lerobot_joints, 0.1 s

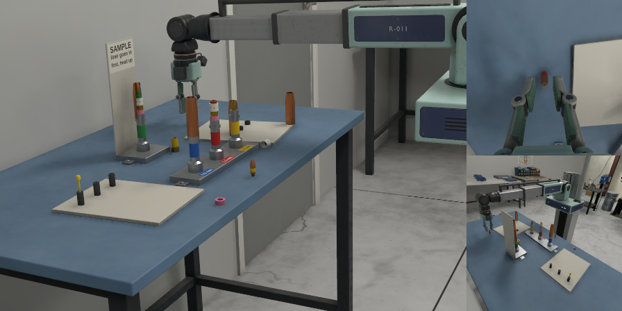R joints 3 88 173 173 0 -88 -94, 853 -43 889, 0 0 -100, -100 -2 0, 26. Torso joints 651. Camera -205 1782 1388, 43 -85 -29, -90 -44 -5
{"j1.pos": 3.0, "j2.pos": 88.3, "j3.pos": 172.7, "j4.pos": 172.8, "j5.pos": -0.1, "j6.pos": -88.5, "j7.pos": -94.4, "grip.pos": 27, "t1.pos": 651.3}

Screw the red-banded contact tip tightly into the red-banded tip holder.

{"j1.pos": 3.0, "j2.pos": 87.0, "j3.pos": 173.0, "j4.pos": 173.1, "j5.pos": -0.1, "j6.pos": -87.1, "j7.pos": -94.4, "grip.pos": 27, "t1.pos": 651.3}
